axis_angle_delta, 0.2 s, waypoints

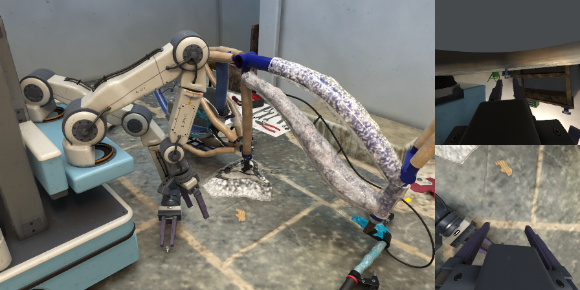R 545 -300 145, 25 -11 -96, -1 -99 11, 80. L 443 -260 33, -61 -74 -29, 77 -64 0, 22. Camera -9 -1069 889, 57 68 -47, 76 -65 -1

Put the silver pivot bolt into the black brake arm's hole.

right position: 0.0 0.0 0.0
left position: 0.0 0.0 -0.5; rotation: 0.35 -0.44 0.83 0.2
